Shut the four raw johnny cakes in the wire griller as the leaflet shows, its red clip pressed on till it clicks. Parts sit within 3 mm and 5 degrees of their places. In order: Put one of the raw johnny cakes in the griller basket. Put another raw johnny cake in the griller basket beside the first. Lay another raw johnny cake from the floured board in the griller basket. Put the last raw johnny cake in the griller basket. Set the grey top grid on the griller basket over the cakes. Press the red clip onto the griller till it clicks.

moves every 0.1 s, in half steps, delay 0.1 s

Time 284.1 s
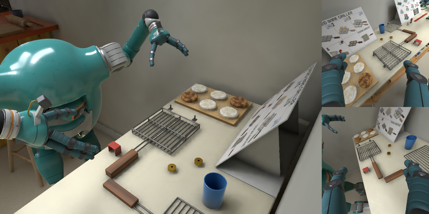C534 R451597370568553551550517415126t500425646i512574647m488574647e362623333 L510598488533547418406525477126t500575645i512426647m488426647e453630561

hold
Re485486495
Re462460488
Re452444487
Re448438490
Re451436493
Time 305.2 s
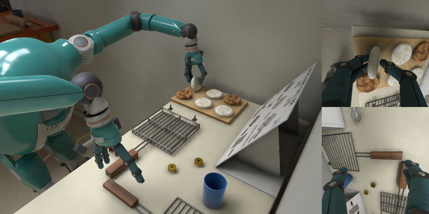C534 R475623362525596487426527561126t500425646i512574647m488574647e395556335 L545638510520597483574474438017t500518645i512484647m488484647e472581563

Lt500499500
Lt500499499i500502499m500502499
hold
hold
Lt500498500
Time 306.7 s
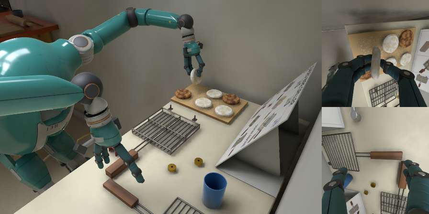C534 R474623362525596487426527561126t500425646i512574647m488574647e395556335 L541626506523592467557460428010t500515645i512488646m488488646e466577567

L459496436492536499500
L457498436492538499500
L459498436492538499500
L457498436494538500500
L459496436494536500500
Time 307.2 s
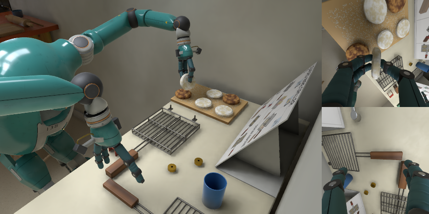C534 R475623362525596487426527561126t500425646i512574647m488574647e395556335 L531625490511589456532455417010t500515645i512488646m488488646e468579566

L457496436492538499500
L457496436491538501500e525510477
L459498436493536502500e526510475
L458498434494538500500
L458498434492538499500
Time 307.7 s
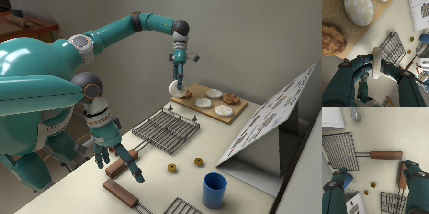C534 R475623362525596487426527561126t500425646i512574647m488574647e395556335 L518624471493586449499449414010t500515645i512488646m488488646e477583558

L460496434492538499500
L459498436492536499500
L460498439492536499500
L467504450491536501500
L476512461491534501500
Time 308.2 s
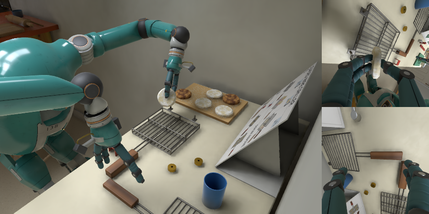C534 R475623362525596487426527561126t500425646i512574647m488574647e395556335 L507623454475582448469443424010t500515645i512488646m488488646e485588548

L485520476490532503500
L495524490490528503500
L499524497490524503500
L499518497491518501500e506510489
L499510497496510501500
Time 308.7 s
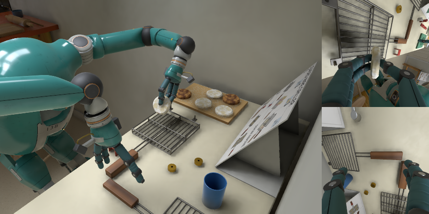C534 R475623362525596487426527561126t500425646i512574647m488574647e395556335 L504629450460577450452436440010t500515645i512488646m488488646e489594542

hold
hold
hold
L503520503
L505540504
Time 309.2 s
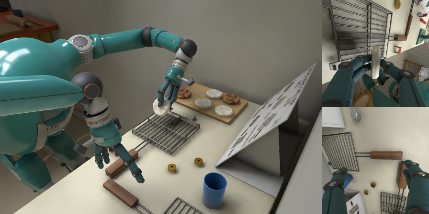C534 R475623362525596487426527561126t500425646i512574647m488574647e395556335 L503629449458576450451435442010t500515645i512488646m488487646e489594542

L502540501
L499526497
L496518494
L494514494
L494510494
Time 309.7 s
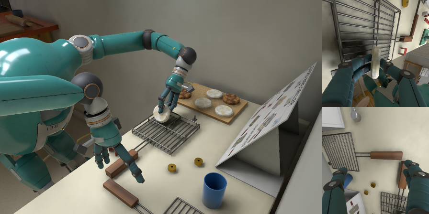C534 R475623362525596487426527561126t500425646i512574647m488574647e395556335 L503638449458576450451435442010t500515645i512488646m488487646e489598542

L495506492
hold
hold
hold
L496496499503502499500t500501500i500499500m500499500
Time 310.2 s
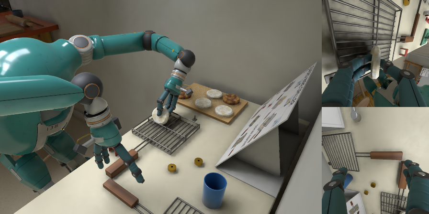C534 R475623362525596487426527561126t500425646i512574647m488574647e395556335 L503639448459576450451435442010t500515645i512488646m488487646e489598541

L495490496506502496500t500511501i500489501m500489501
L499480497512500491500t500520501i500478501m500479501
L502474501516500485500t500522500i500477500m500477500
L502476501521500482500
L500482500521500482500
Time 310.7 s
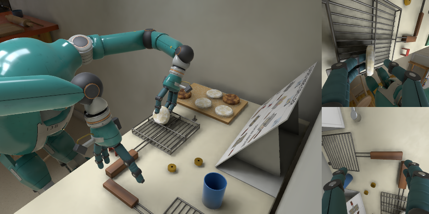C534 R475623362525596487426527561126t500425646i512574647m488574647e395556335 L502636448464583457446444437044t500532646i512470648m488470647e490595539

L498496499524500481500
L498510499525500479500
L498518499525500479500
L498522499524500481500
L499522497521500482500
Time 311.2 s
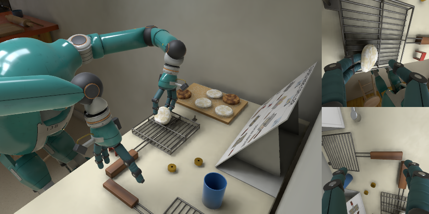C534 R475623362525596487426527561126t500425646i512574647m488574647e395556335 L503636448480595476438469427060t500539646i512462647m488462647e492590533

L501518498519500483500
L498516499516502486500
L498510499512500491500
L504506506508500495500
L510500512506500496500e498492506
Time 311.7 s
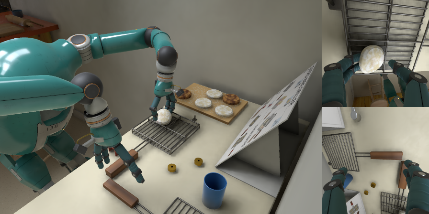C534 R475623362525596487426527561126t500425646i512574647m488574647e395556335 L503641448494599492436490424060t500539646i512462647m488462647e494589526

L514494516e497490509
L512490513e497490509
L509486512
L506480506
L501472503
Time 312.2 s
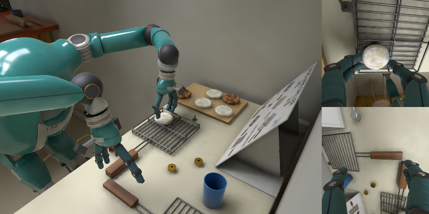C534 R475623362525596487426527561126t500425646i512574647m488574647e395556335 L506639452495600495435493424060t500539646i512462647m488462647e493587528

L498468499
L499478497
hold
L500500500
hold
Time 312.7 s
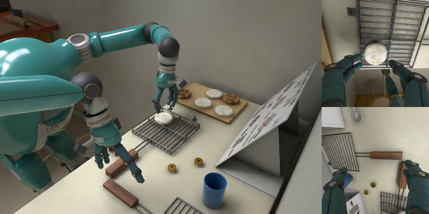C534 R475623362525596487426527561126t500425646i512574647m488574647e395556335 L506633452495600495435493424060t500539646i512462647m488462647e493585528

Lt500496500i500504500m500504500
L497506497503500499500t500488500i500512500m500512500
L494514494503500497500t500488500i500512500m500512500
L491518490506500494500t500488500i500512500m500512500
L488522491506500494500t500494499i500504499m500504499
L492522493506500496500t500479492i500516495m500516495
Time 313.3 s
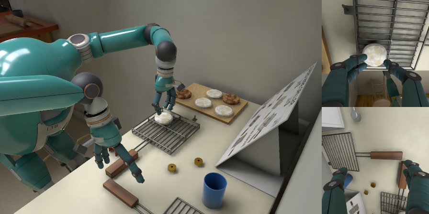C534 R475623362525596487426527561126t500425646i512574647m488574647e395556335 L504637450499600499435498424033t500525646i512475647m488475647e494586525

L495522496t500496499i500503499m500503499
L498518499t500483494i500514496m500514496
L500516500t500507504i500496503m500497503
L500512500t500507503i500496502
L500510500m500494503
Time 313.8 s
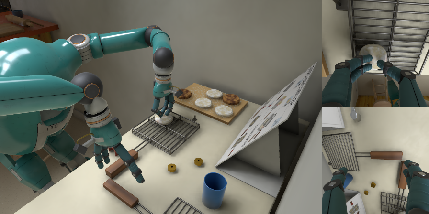C534 R475623362525596487426527561126t500425646i512574647m488574647e395556335 L504641450500600500435500424013t500514643i512484645m488484645e494588524

L500510500
L502510501
L503506503
L504504506m500498500
L506502506
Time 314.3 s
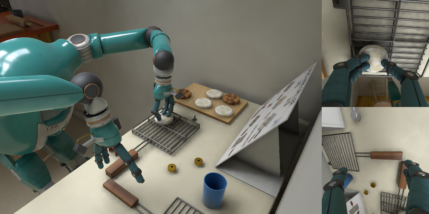C534 R474623362525596487426527561126t500425646i512574647m488574647e395556335 L504643450500600500435500424024t500522645i512480646m488480647e494589524

L506500506i500499501
L504494506
L501484503m500497500
L502476501
L502470501497500501500m500499500
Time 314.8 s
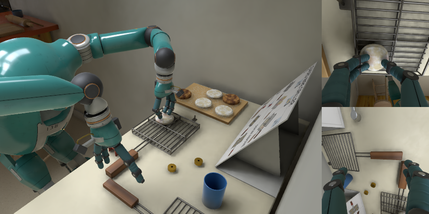C534 R475623362525596487426527561126t500425646i512574647m488574647e395556335 L505640451500600500435500424026t500522645i512479647m488478646e494587525

L503464503497500503500m500501500
L506464506497500503500
L505478504497500503500
L502492501
hold
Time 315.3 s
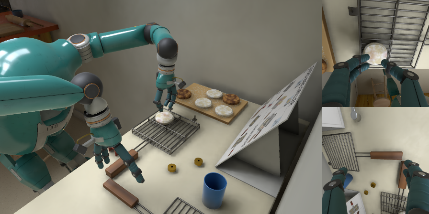C534 R475623362525596487426527561126t500425646i512574647m488574647e395556335 L506633452497600497435496424026t500522645i512479647m488479646e494585527

hold
L510496508501492498500t500509500i500492499m500492500
L520492516501484496500t500517500i500483499m500483500
L532488524499476496500t500524500i500476500m500476500
L540486531500468494500t500520500i500479500m500479500
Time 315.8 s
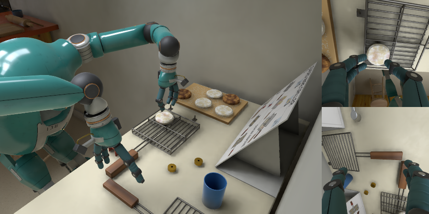C534 R475623362525596487426527561126t500425646i512574647m488574647e395556335 L509632454499600497442497419046t500533646i512469646m488469647e493585528

L545486535500464494500m500487500e489482524
L545490533502466494500e491484518
L545492533502466494500e495496513
L545496535500464494500e494500517
L545498535500464494500e495498515
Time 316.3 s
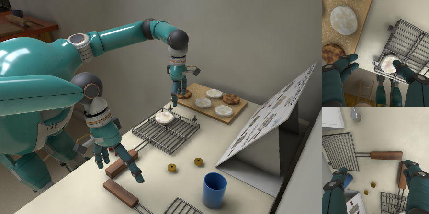C534 R475623362525596487426527561126t500425646i512574647m488574647e395556335 L521629463505600499470500404079t500549646i512452647m488453647e491582533

R500500500 L545500535502466494500e497500509
L545500533501466492500e497498508
L545504535500464494500e497500508
L545500533500464494500e499500504
L545500533502466494500e500500500
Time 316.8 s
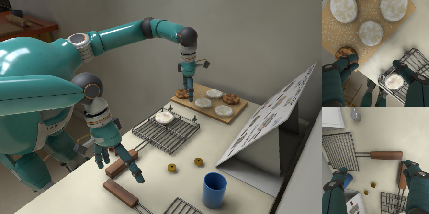C534 R475623362525596487426527561126t500425646i512574647m488574647e395556335 L533629473511599501504501400079t500549646i512452647m488452647e490582536

L543500533503466492500e500500500
L545500533501466492500e500500500
L545502535500464494500e500502500
L545502535500464494500e501498496
L543506533502466494500
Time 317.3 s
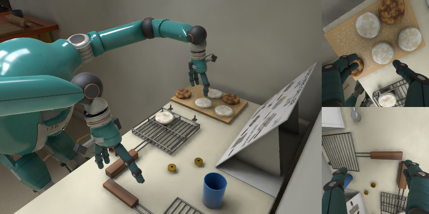C534 R475623362525596487426527561126t500425646i512574647m488574647e395556335 L545629482515599506536501407079t500549646i512452647m488452647e490582536

L546508532503466492500
L545512533501466492500
L545514535500464494500
L543514535500466494500
L540512529502468494500
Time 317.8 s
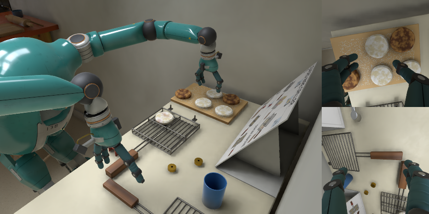C534 R475623362525596487426527561126t500425646i512574647m488574647e395556335 L558632491517598513564499423079t500549646i512452647m488452647e491583533

L534510525502474494500
L524508517501482496500
L511504510
hold
hold
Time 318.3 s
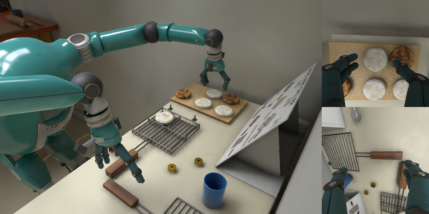C534 R475623362525596487426527561126t500425646i512574647m488574647e395556335 L564634496518597517576497435079t500549646i512452647m488452647e493585529

hold
hold
L501500498
hold
L501500498
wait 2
L500502500499506502500
L501504498499514502500
L503508499499522504500
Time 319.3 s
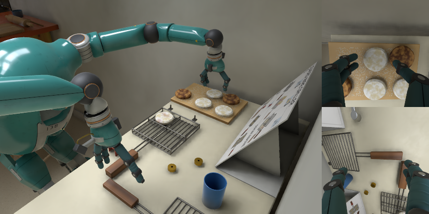C534 R475623362525596487426527561126t500425646i512574647m488574647e395556335 L564634496518597516574497433079t500549646i512452647m488452647e493585529

L500512500498526506500
L500512500499530508500
L500512500499532508500
L501512498497532508500
L501512498497530508500
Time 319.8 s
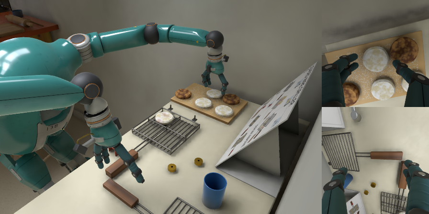C534 R475623362525596487426527561126t500425646i512574647m488574647e395556335 L564637495515598510554500416079t500549646i512452647m488452647e493586530

L500514500500526506500
L500520500501520504500
L500526500499510502500
L500528500
L500518500500500500500
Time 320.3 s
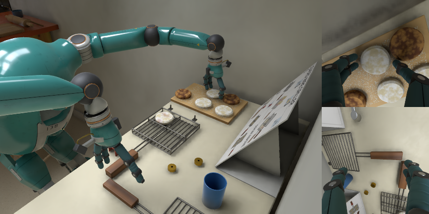C534 R475623362525596487426527561126t500425646i512574647m488574647e395556335 L565643495513599507538501408079t500549646i512452647m488452647e493589530

hold
L500504500
hold
Lt500495500i500504500m500505500
Lt500494500i500505500
L500504500i500505500m500505500
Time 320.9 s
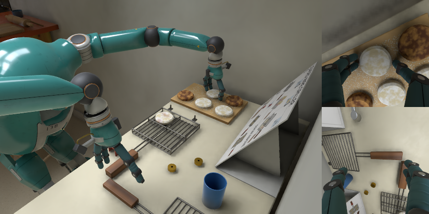C534 R475623362525596487426527561126t500425646i512574647m488574647e395556335 L564644495512599507538502408075t500546646i512455646m488453646e493589529

Li500504500m500506500
Li500503500
Lt500499500i500501500m500502501
Li500501500
L499504504500494500500t500499500
L497504508500486500500m500502500
L493504512498482499500
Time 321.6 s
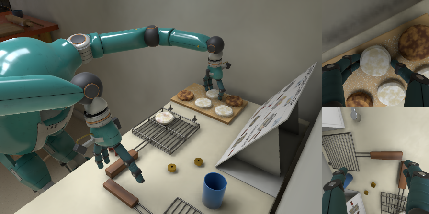C534 R475623362525596487426527561126t500425646i512574647m488574647e395556335 L564644495512599508539502408070t500544646i512458647m488455646e493589529

L493504514498478499500
L490504516500476500500t500498500i500501500
L490504516500476500500m500499501
L490504516500476500500
L490504516500476500500t500498500i500501500m500499501
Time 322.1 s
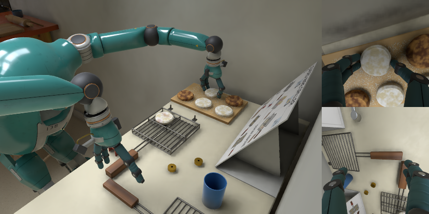C534 R475623362525596487426527561126t500425646i512574647m488574647e395556335 L562644498511599509556502417068t500544646i512459647m488459646e492589532

L488504515500476500500i500502500
L486504514500476500500t500498500m500499500
L486504516500476500500
L483504517498476499500t500498500
L481504518498476499500i500501500
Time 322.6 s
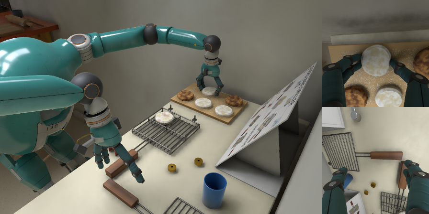C534 R475623362525596487426527561126t500425646i512574647m488574647e395556335 L559644502509599512572502431065t500543646i512460647m488461646e491589535

L475504521500478500500t500498500m500498501
L466504524500478500500t500498500
L458502529500480500500i500501500m500498501
L450504533t500498500
L445504533500500500500i500502500
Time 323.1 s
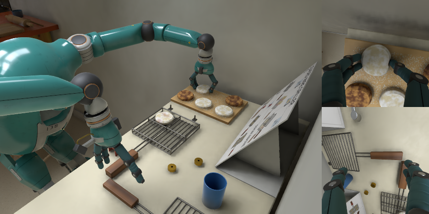C534 R475623362525596487426527561126t500425646i512574647m488574647e395556335 L552644507507599512584501446063t500542646i512461647m488462646e487587544

L450504533500510500500t500498500
L458502529499518502500m500498501
L470502523501518503500t500498500
L482502515500512500500
L489502507500506500500
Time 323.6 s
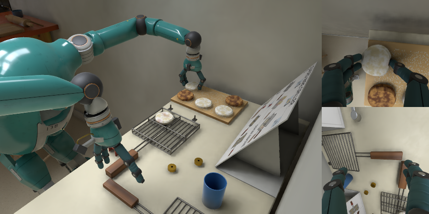C534 R475623362525596487426527561126t500425646i512574647m488574647e395556335 L540644515507599512579502439063t500542646i512462647m488460647e479584556

hold
hold
hold
Li500499500m500499500
Lt500502500i500496500m500496500
Lt500506500i500492500m500493500
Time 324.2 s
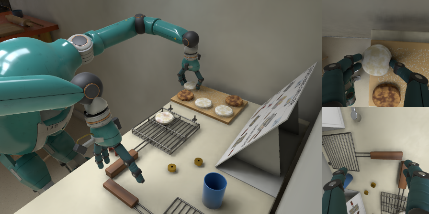C534 R475623362525596487426527561126t500425646i512574647m488574647e395556335 L539644516508599512577501437064t500542646i512461647m488459647e477583558

Lt500507500i500491500m500493500
Lt500507500
Lt500506500
hold
Lt500503500
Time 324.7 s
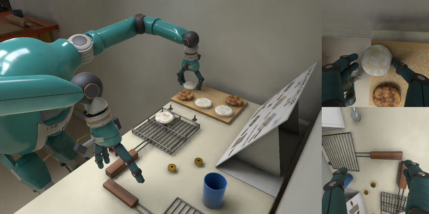C534 R475623362525596487426527561126t500425646i512574647m488574647e395556335 L539644516508599512577501437079t500549646i512453647m488453647e477583558

L502502501496502499500
L501502503491502495500
L499500504485502488500t500501499
L496500505478504484500t500499500
L496500505473504482500t500498500
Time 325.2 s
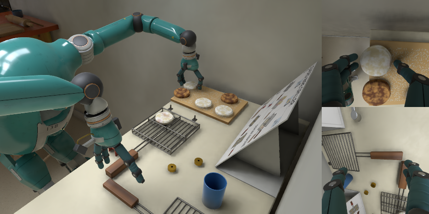C534 R475623362525596487426527561126t500425646i512574647m488574647e395556335 L539645516514599503576491436082t500551645i512452647m488453647e474582561

L498500506471502479500
L500502506471502479500
L498502506471502481500
L499500504473500482500
L501498503477500481500
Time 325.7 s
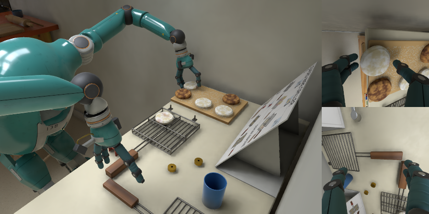C534 R475623362525596487426527561126t500425646i512574647m488574647e395556335 L539645517531592477570462440080t500550646i512452647m488453647e461576571

L504500501483500483500
L505496498486502486500
L506496496488502487500
L506496496488500487500
L504496495490500488500
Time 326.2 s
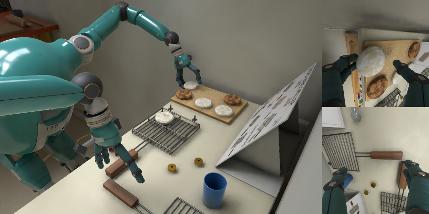C534 R475623362525596487426527561126t500425646i512574647m488574647e395556335 L540644516543582464563443447080t500550646i512452647m488453647e454572574

L504496495491500488500e489502507
L505488498493500491500
L503476497
L503470499
L504468495
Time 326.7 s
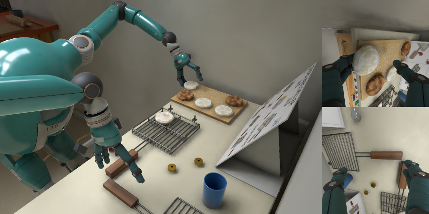C534 R475623362525596487426527561126t500425646i512574647m488574647e395556335 L541640515549577459559436451080t500550646i512452647m488452647e451571575

L505476498
L503488499
hold
hold
hold
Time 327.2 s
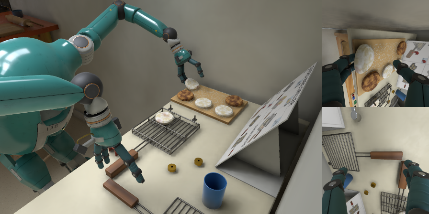C534 R475623362525596487426527561126t500425646i512574647m488574647e395556335 L542636515549577459559436451080t500550646i512452647m488452647e451571575

L501492498504500506500t500492500i500508500m500508500
L504484495510500512500t500488500i500512500m500511500
L506482494514500516500i500512500m500511500
L509486493515500518500t500492500i500512500m500512500
L510490491515500518500t500489500i500512500m500512500
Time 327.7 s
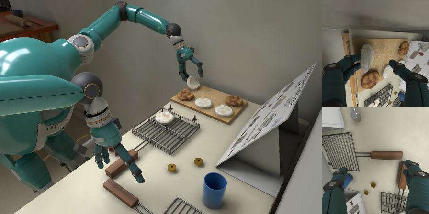C534 R475623362525596487426527561126t500425646i512574647m488574647e395556335 L543633514541585466565447445057t500538646i512464647m488463647e456573573

L510492491515500518500t500488500i500512500m500512500
L510494491515500518500t500488500i500512500m500512500
L510498491515498518500t500494500i500506500m500506500
L509504493514500516500t500494500i500505500m500505500
L508508495512500515500t500497499i500502499m500502499
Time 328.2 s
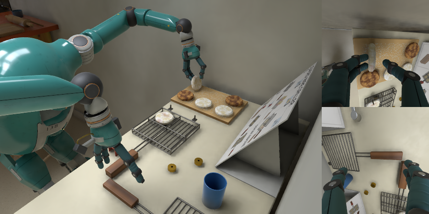C534 R475623362525596487426527561126t500425646i512574647m488574647e395556335 L545632512526594478572466440030t500525646i512477647m488477647e468578566

L506514494509500512500t500497500i500502500
L506520494508500507500t500499500m500501500
L506522496
L505522498
L503514499
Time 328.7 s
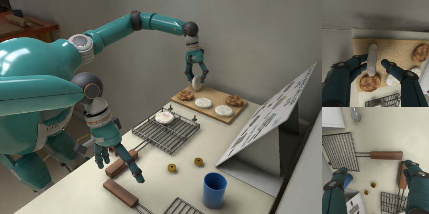C534 R475623362525596487426527561126t500425646i512574647m488574647e395556335 L547637511520597483574474438026t500522645i512479647m488479647e473581562

hold
hold
hold
Lt500496500i500505500m500505500
Lt500495500i500506500m500506500
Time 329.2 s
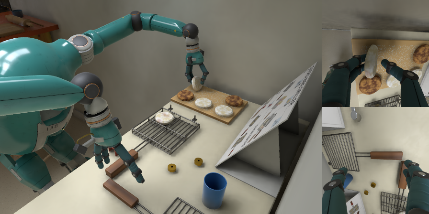C534 R475623362525596487426527561126t500425646i512574647m488574647e395556335 L547638511520596483574474438026t500522646i512479647m488479647e473581562

Lt500495500m500506500
Lt500495500i500506500m500506500
Lt500498499i500502499m500502499
Lt500498499i500502499m500502499
Li500502499m500502499
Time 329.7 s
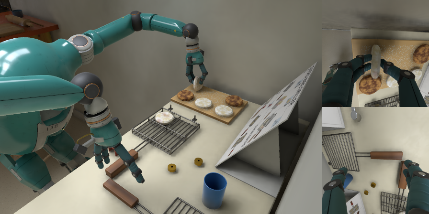C534 R475623362525596487426527561126t500425646i512574647m488574647e395556335 L547638511520596483574474438013t500516645i512486646m488486646e473581562

hold
hold
hold
L499482502495506496500
L495462502490512492500
